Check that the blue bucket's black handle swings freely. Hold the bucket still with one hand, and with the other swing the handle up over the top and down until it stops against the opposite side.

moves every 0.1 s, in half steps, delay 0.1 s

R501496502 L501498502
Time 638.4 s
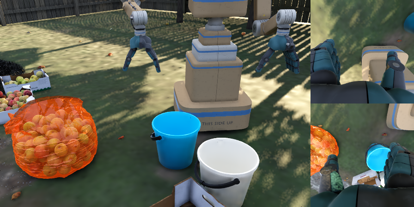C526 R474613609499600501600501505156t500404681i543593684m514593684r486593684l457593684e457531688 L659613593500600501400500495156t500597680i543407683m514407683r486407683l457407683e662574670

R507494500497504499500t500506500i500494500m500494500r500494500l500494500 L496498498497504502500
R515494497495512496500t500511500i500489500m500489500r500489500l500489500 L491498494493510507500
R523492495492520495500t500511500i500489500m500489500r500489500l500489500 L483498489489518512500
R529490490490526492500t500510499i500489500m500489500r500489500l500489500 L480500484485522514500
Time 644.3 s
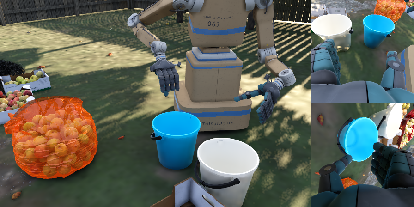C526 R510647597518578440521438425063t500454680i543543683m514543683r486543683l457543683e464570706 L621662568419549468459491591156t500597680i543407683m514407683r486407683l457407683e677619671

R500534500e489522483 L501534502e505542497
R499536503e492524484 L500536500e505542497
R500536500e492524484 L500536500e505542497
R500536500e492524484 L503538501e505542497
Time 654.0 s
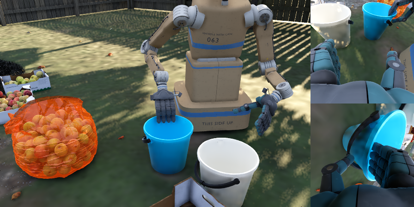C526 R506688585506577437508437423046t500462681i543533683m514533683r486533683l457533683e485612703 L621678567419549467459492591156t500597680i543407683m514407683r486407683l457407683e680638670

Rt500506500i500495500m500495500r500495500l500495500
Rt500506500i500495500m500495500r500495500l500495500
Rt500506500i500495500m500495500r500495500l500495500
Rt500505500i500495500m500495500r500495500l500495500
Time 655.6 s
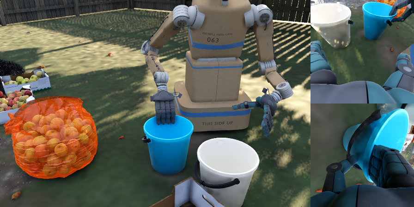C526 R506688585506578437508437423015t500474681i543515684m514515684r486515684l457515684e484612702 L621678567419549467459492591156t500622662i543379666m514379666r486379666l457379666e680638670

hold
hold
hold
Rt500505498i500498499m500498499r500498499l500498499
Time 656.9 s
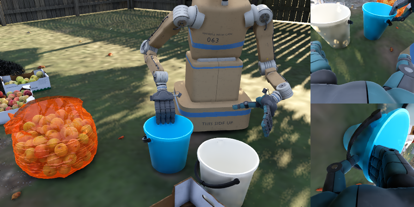C526 R506686585508579439510439422010t500477679i543513683m514513683r486513683l457513683e480609702 L621679568417547469461492592156t500623661i543379666m514379666r486379666l457379666e681638670

R489452512496476501500 L492524517497506509500
R485464514496468501500 L489530519496506512500
R487478513497464499500 L484534520494504513500
R488488510497462499500 L481538519493502512500
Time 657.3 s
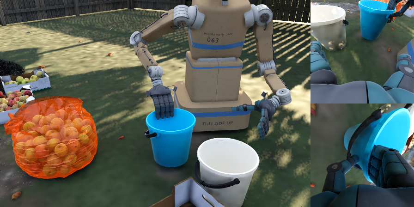C526 R504680588519579441524438425010t500477679i543513683m514513683r486513683l457513683e467595698 L619685571413540471465491593156t500623661i543379666m514379666r486379666l457379666e679639670

R489492505497464499500 L480536518495500510500
R490494499497466499500 L479534516495500510500
R493494497497468499500 L479534516495500510500
R497492495497468499500 L479534516494500509500
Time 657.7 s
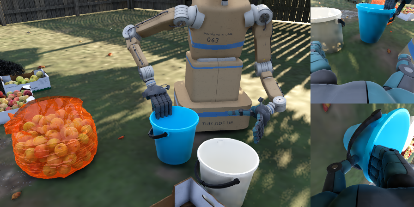C526 R502679589534579448543438434010t500477679i543513683m514513683r486513683l457513683e456583689 L614693574410531470466493594156t500623661i543379666m514379666r486379666l457379666e674640670

R498494494497466499500 L479532516494502509500
R502494489497464499500 L480530513494502509500
R506492484496462498500 L482528512494500509500
R510492482496460498500 L480526513495500508500
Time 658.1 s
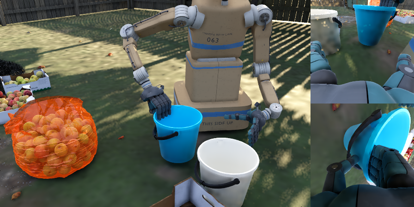C526 R502679586547579460560438449010t500477679i543513683m514513683r486513683l457513683e453582679 L609701578408522469467496594156t500623661i543379666m514379666r486379666l457379666e669641667

R513492480497462499500 L481526515494500506500
R519494478499462498500 L482522512494500506500
R522494476499462498500 L482522512496500505500
R526494474499462498500 L482522512496500505500
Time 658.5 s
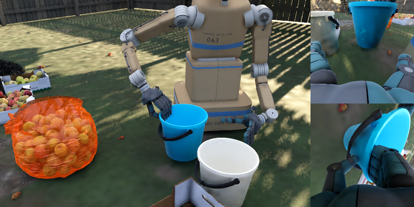C526 R505679582557579476572438469010t500477679i543513683m514513683r486513683l457513683e455590671 L605707580407517468467498595156t500623661i543379666m514379666r486379666l457379666e665642664

R527494473499462498500 L480522513496500505500
R532494469499462498500 L480522513496498505500
R537494469499462498500 L480520513496498505500
R542494470499464498500 L480518513496498505500
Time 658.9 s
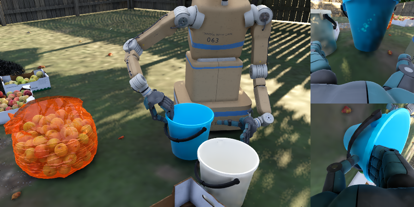C526 R512679576561579493578438491010t500477679i543513683m514513683r486513683l457513683e461603659 L601712583406512467466500594156t500623661i543379666m514379666r486379666l457379666e662642660

R549494468499462498500 L477518513496498505500
R553494468499462498500 L477520513498496504500
R556494468499462498500 L478518510497496502500
R560494471499462498500 L480514510498496501500
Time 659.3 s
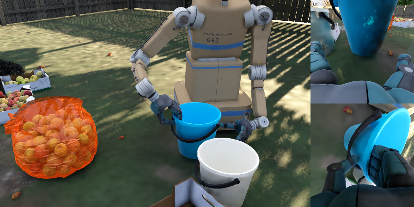C526 R521679570561579508578438511010t500477679i543513683m514513683r486513683l457513683e470613647 L596716585407508464464501593156t500623661i543379666m514379666r486379666l457379666e659642656

R564494473499464498500 L481510508498496501500
R566500473501466497500 L474506500
R564510477501468497500 L464500488500498500500
R555522481499472498500 L456496481
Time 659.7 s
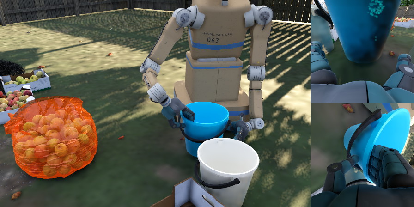C526 R535680564557578524572438531010t500477679i543513683m514513683r486513683l457513683e486623631 L591718586408507462462502592156t500623661i543379666m514379666r486379666l457379666e656642652

R540530488500480500500 L456496483
R524528494502490499500 L460494483
R509522499 L468496487
R501512502499500498500 L476494492
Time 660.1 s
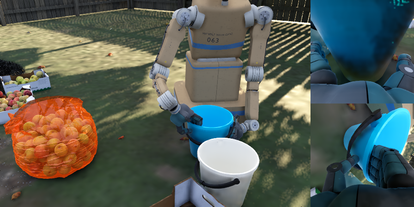C526 R542688562553578532568438540010t500477679i543513683m514513683r486513683l457513683e500628622 L581719582408507461461501592156t500623661i543379666m514379666r486379666l457379666e650640645

L484494494
L493496497
hold
R500494500502500496500
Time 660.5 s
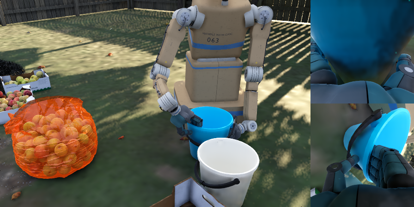C526 R542689562553579531568438540010t500477679i543513683m514513683r486513683l457513683e500628623 L579719581408507461461502592156t500623661i543379666m514379666r486379666l457379666e648640642

hold
hold
hold
hold
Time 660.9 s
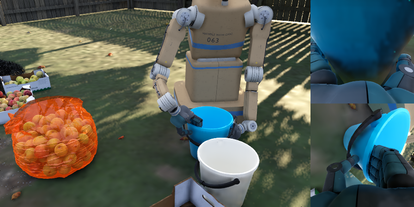C526 R542689562554578531567438540010t500477679i543513683m514513683r486513683l457513683e500628622 L579719581408507461461502592156t500623661i543379666m514379666r486379666l457379666e648640642

R500494500
hold
R500492500
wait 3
R500496500500500500500t500507498i500496499m500497499r500497499l500496499 Lt500494505i500506503m500506503r500506503l500506503
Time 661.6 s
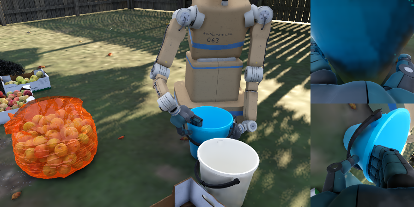C526 R542689561554578531567438540010t500477679i543513683m514513683r486513683l457513683e500628622 L579719581408507461461502592156t500623661i543379666m514379666r486379666l457379666e648640642

R500494500t500501500i500499500m500499500r500499500l500499500 Lt500489509i500512507m500512507r500512507l500512507
R501492502t500499500i500501500m500501500r500501500l500501500 Lt500488510i500513508m500513508r500513508l500513508
R499492503t500499500i500502500m500502500r500502500l500502500 Lt500499501i500499500m500499500r500499500l500499500
R501492502t500498500i500502500m500502500r500502500l500502500 Lt500500499i500497498m500497498r500497498l500497498
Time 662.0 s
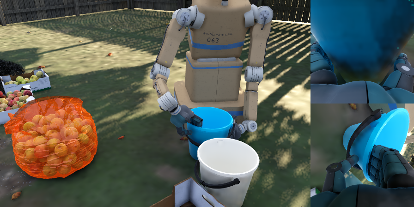C526 R542688561553579531568438540014t500475680i543514683m514514683r486514683l457514683e500628622 L579719581408507461461501592156t500616667i543387671m514387671r486387671l457387671e649640642

R501492502t500498500i500503500m500503500r500503500l500503500
R500484500t500492500i500512500m500511500r500511500l500513500 Lt500497501i500502500m500502500r500502500l500502500
R497472499t500484500i500515500m500515500r500515500l500516500 Lt500497502
R493454497t500477499i500516500m500516500r500516500l500516500
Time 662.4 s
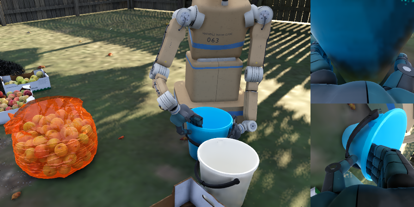C526 R542686561554578531567438540025t500471680i543521684m514521684r486521684l457521684e499627622 L579719581408507461461501592156t500616666i543385669m514385669r486385669l457385669e648640642

R490442495502502499500t500478500i500518500m500518500r500518500l500518500
R485442495513516501500t500480500i500520500m500520500r500520500l500520500 Lt500499501
R481456500528530503500t500481500i500522500m500522500r500522500l500522500
R479474501540544503500t500483500i500520500m500520500r500520500l500520500
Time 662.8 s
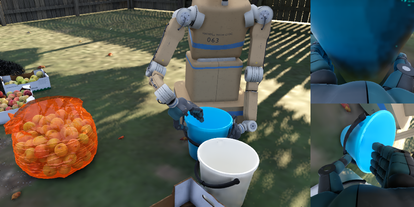C526 R539675560556576533572435526074t500447680i543546684m514546684r486546684l457546684e493623621 L579719581408507461461501592156t500615667i543387670m514387670r486387670l457387670e648640642

R479488504548552504500t500489500
R481494508553556504500t500495500 Li500499500
R481494508555556504500t500499500
R481496508555554504500
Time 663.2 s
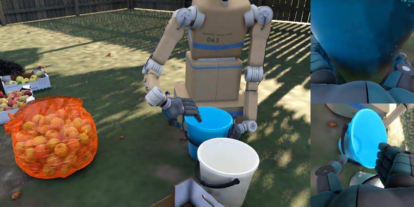C526 R535673561567566534574437478096t500437680i543559684m514559684r486559684l457559684e490621621 L579719581408507461461501592156t500615667i543387670m514387670r486387670l457387670e648640642

R483498506557552503500
R483500506559550502500
R484500505559550502500
R486502507559548502500
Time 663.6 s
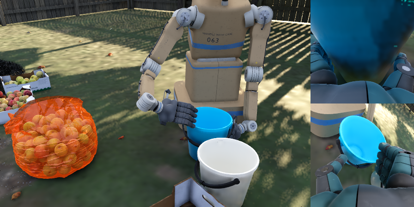C526 R531673562580552531553464423096t500437680i543559684m514559684r486559684l457559684e486619622 L579719581408507461461501592156t500615667i543387670m514387670r486387670l457387670e648640642

R487504506559548502500
R489506505560546501500
R489510505562544500500 Li500500501
R489512505564544499500
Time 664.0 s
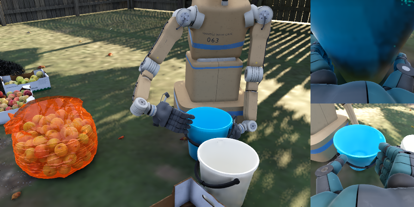C526 R528676563589540522522506403096t500437680i543559684m514559684r486559684l457559684e485620624 L579719581408507461461501592156t500615667i543387670m514387670r486387670l457387670e648640642

R491512504563544497500
R489514502563544497500
R489518502564542496500
R491518501563542495500
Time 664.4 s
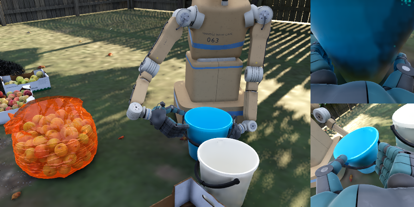C526 R526679563594532511495546411096t500437680i543559684m514559684r486559684l457559684e484620627 L579719581408507461461501592156t500615667i543387670m514387670r486387670l457387670e648640642

R491518501565542493500
R491520501567540492500
R490522499566540491500
R489522498564540489500
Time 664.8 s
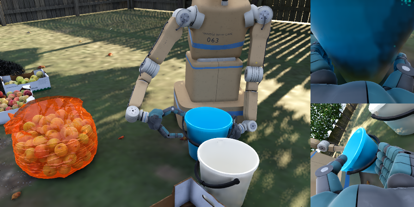C526 R524684563597524493475585454096t500437680i543559684m514559684r486559684l457559684e485623632 L579719581408507461461501592156t500615667i543387670m514387670r486387670l457387670e648640642

R487522499563540487500
R488520496562538486500
R488520496564538485500
R488520496558534486500
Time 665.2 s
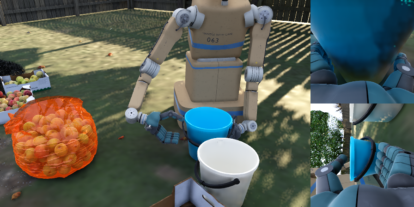C526 R521689562595522478478597500096t500437680i543559684m514559684r486559684l457559684e485624635 L579719581408507461461501592156t500615667i543387670m514387670r486387670l457387670e648640642

R492516498547528488500 Li500501501
R494510499534520490500
R496506498522514493500
R497500499511506498500
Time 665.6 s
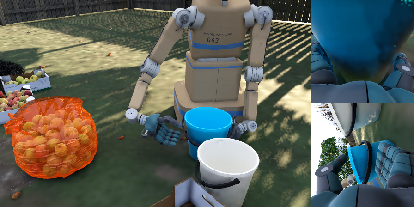C526 R519693561592522467490593536096t500437680i543559684m514559684r486559684l457559684e486625640 L579719581408507461461501592156t500615667i543387670m514387670r486387670l457387670e648640642

hold
hold
R501496502
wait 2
L500492500
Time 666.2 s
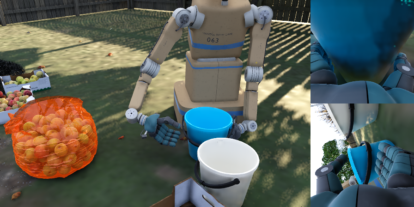C526 R519694561592523467491592538096t500437680i543559684m514559684r486559684l457559684e485625640 L579719581408507461461501592156t500615667i543387670m514387670r486387670l457387670e648640642

L500490500
hold
L498494501
hold
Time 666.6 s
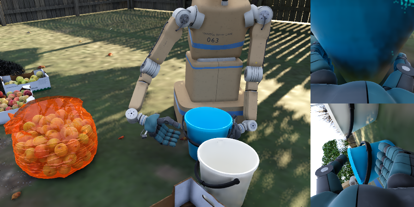C526 R519694561592523467490592538096t500437680i543559684m514559684r486559684l457559684e486625640 L579718581408507461461501592156t500615667i543387670m514387670r486387670l457387670e649640644

hold
R516492502
R529492500501502502500
R534492501
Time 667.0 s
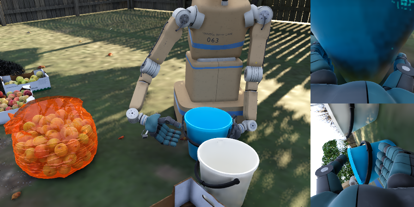C526 R521693561592523467490592538096t500437680i543559684m514559684r486559684l457559684e486626641 L579718581408507461461501592156t500615667i543387670m514387670r486387670l457387670e648640644

R533492503 Lt500501500i500502501
R524490501
R514488496498498501500 Lt500500501
R510484486490494507500 Lt500497502i500501501m500501501r500501501l500501501
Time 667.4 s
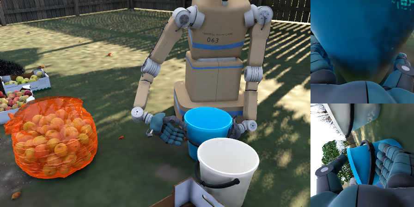C526 R527692561591524466490592538096t500437680i543559684m514559684r486559684l457559684e486627646 L579718581408507461461501592156t500616667i543387670m514387670r486387670l457387670e648640644

R513476472482490512500
R519466466475484516500 Li500502501m500502501r500502501l500502501
R523456466470478520500 Li500502501
R525448472468470524500
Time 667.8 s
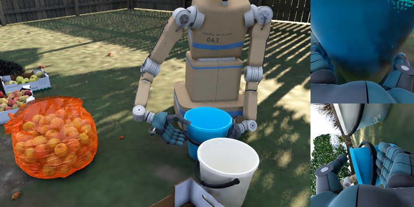C526 R530688555592528471478595523096t500437680i543559684m514559684r486559684l457559684e486626643 L579718581408507461461501592156t500614668i543388671m514388671r486388671l457388671e648640644

R526442481467464526500 Lm500501501r500501501l500501501
R528440491465458527500
R529442505464452528500
R531446515461448532500
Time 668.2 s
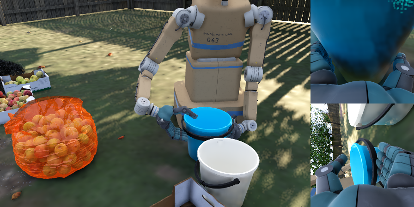C526 R537675552590543492456588484096t500437680i543559684m514559684r486559684l457559684e483622636 L579718581408507461461501592156t500614668i543388671m514388671r486388671l457388671e648640644

R530454528459446536500
R526462536459448536500
R521468543458452535500
R512470554457456533500
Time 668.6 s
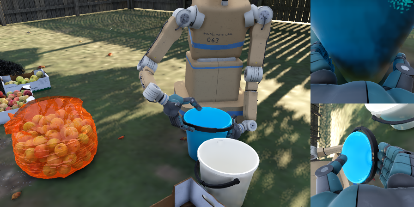C526 R542668559574567507449563441096t500437680i543559684m514559684r486559684l457559684e480621636 L579718581408507461461501592156t500613669i543388671m514389671r486389671l457389671e648640644

R502472561456462528500
R492472560448460522500
R488474555442456517500
R495474539439454506500
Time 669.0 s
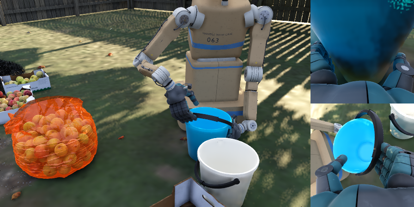C526 R541663570560580500460530413096t500437680i543559684m514559684r486559684l457559684e474618645 L579718581408507461461501592156t500613669i543389671m514389671r486389671l457389671e648640643

R506476524441452498500
R521482532447458489500
R531488547456466483500
R531498554465478480500
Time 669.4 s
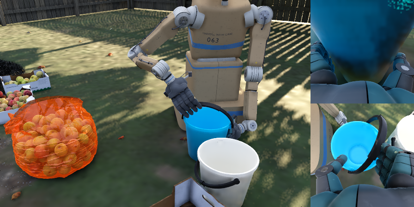C526 R543660577565575487492490401096t500437680i543559684m514559684r486559684l457559684e466609658 L579718581408507461461501592156t500613669i543389671m514389671r486389671l457389671e648640643

R527506552474488479500
R521514551478496481500
R517518548480500484500
R516522550479502485500
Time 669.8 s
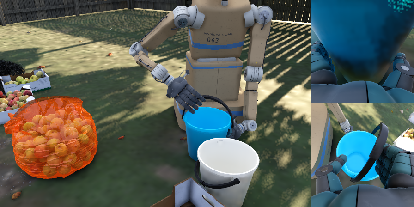C526 R549662589576561477496469405096t500437680i543559684m514559684r486559684l457559684e468609679 L579718581408507461461501592156t500613669i543389671m514389671r486389671l457389671e648640643

R515526552474502486500
R514532551467504490500
R511536546463506495500
R506542539457506504500
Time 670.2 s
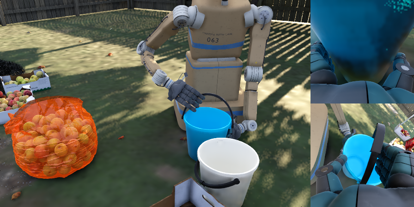C526 R552668598580549464491451413096t500437680i543559684m514559684r486559684l457559684e477611695 L579718581408507461461501592156t500613669i543389671m514389671r486389671l457389671e648640643

R502546529451504513500
R497546517448500522500 Lt500498501
R492542505449498528500
R485538495450498530500
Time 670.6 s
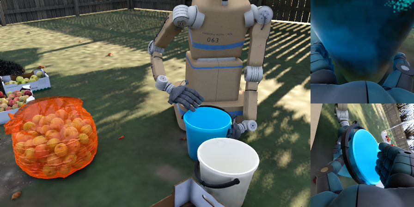C526 R552679603573540445499420441096t500437680i543559684m514559684r486559684l457559684e498614712 L579718581408507461461501592156t500612669i543389671m514389671r486389671l457389671e648640643

R479532490455498529500
R474526486459500529500
R472522483464502526500
R474518481471502521500
